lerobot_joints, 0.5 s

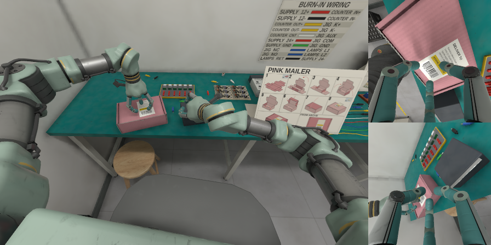R joints 64 21 -74 121 49 -89 -83, 539 66 968, 69 49 -53, -55 -12 -83, 21, tips 0 -18 146, 16 9 146, -16 9 146. L joints 91 43 -96 84 -121 102 34, 564 290 910, 0 0 -100, 90 43 0, 49, tips 0 32 146, 28 -16 147, -28 -16 147. Torso joints 345. Base. Head 9 49. Camera 105 13 1376, 64 10 -76, 15 -99 0
{"right_j1.pos": 64.2, "right_j2.pos": 20.8, "right_j3.pos": -74.3, "right_j4.pos": 121.0, "right_j5.pos": 48.7, "right_j6.pos": -89.0, "right_j7.pos": -83.4, "right_grip.pos": 15, "right_thumb_x.pos": 0.0, "right_thumb_y.pos": -18.0, "right_thumb_z.pos": 146.3, "right_index_x.pos": 16.1, "right_index_y.pos": 9.4, "right_index_z.pos": 146.3, "right_middle_x.pos": -16.4, "right_middle_y.pos": 8.9, "right_middle_z.pos": 146.2, "left_j1.pos": 91.3, "left_j2.pos": 43.3, "left_j3.pos": -95.9, "left_j4.pos": 83.8, "left_j5.pos": -120.7, "left_j6.pos": 102.4, "left_j7.pos": 33.7, "left_grip.pos": 34, "left_thumb_x.pos": 0.0, "left_thumb_y.pos": 32.1, "left_thumb_z.pos": 146.5, "left_index_x.pos": 28.0, "left_index_y.pos": -15.8, "left_index_z.pos": 146.5, "left_middle_x.pos": -28.5, "left_middle_y.pos": -16.0, "left_middle_z.pos": 146.6, "t1.pos": 345.1, "forward.pos": 0.0, "left.pos": 0.0, "turn_left.pos": 0.0, "pan.pos": 8.7, "tilt.pos": 49.4}

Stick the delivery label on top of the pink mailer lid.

{"right_j1.pos": 64.2, "right_j2.pos": 20.8, "right_j3.pos": -74.3, "right_j4.pos": 121.0, "right_j5.pos": 48.7, "right_j6.pos": -88.9, "right_j7.pos": -83.4, "right_grip.pos": 15, "right_thumb_x.pos": 0.0, "right_thumb_y.pos": -17.6, "right_thumb_z.pos": 146.4, "right_index_x.pos": 16.0, "right_index_y.pos": 9.5, "right_index_z.pos": 146.3, "right_middle_x.pos": -16.3, "right_middle_y.pos": 8.8, "right_middle_z.pos": 146.2, "left_j1.pos": 98.8, "left_j2.pos": 56.6, "left_j3.pos": -98.6, "left_j4.pos": 87.9, "left_j5.pos": -119.7, "left_j6.pos": 107.8, "left_j7.pos": 21.6, "left_grip.pos": 34, "left_thumb_x.pos": 0.0, "left_thumb_y.pos": 32.2, "left_thumb_z.pos": 147.0, "left_index_x.pos": 28.2, "left_index_y.pos": -16.4, "left_index_z.pos": 146.7, "left_middle_x.pos": -28.4, "left_middle_y.pos": -15.9, "left_middle_z.pos": 146.6, "t1.pos": 345.2, "forward.pos": 0.1, "left.pos": 0.0, "turn_left.pos": 0.0, "pan.pos": 8.7, "tilt.pos": 49.4}
